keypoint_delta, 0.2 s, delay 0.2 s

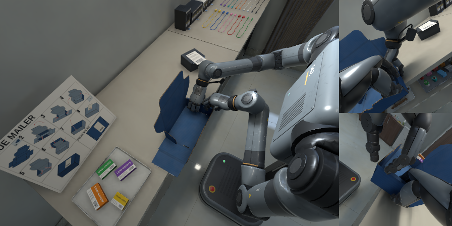R 126 748 519, 0 100 -1, -50 -1 -87, 4, tips 17 39 122, 25 60 123, 6 60 123, -14 61 121. L 195 679 478, -12 98 17, 82 19 -54, 21, tips 17 -28 124, 25 -65 125, 6 -65 125, -14 -66 121. Base. Camera 1565, -3 84 55, 100 4 0

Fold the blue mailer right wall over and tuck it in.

R491504506500499497504500505t502514495i500496499m500498500r500499500 L488506507509500493501501499t500500500i500500500m500497502r500500500 B500500500
